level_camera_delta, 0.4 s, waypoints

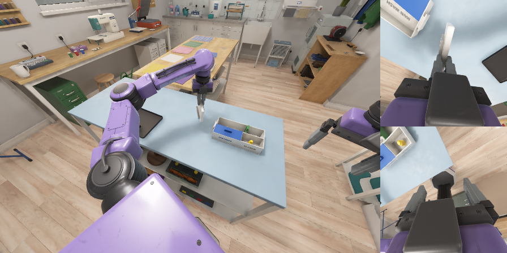R 368 296 164, 0 100 0, 71 0 -70, 94. L 57 418 550, 0 100 0, -100 0 -8, 12. Base. Head 45 48. Camera 595, 0 75 67, 100 0 0

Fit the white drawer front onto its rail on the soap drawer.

R500500500 L577523456500558500488 B500500500
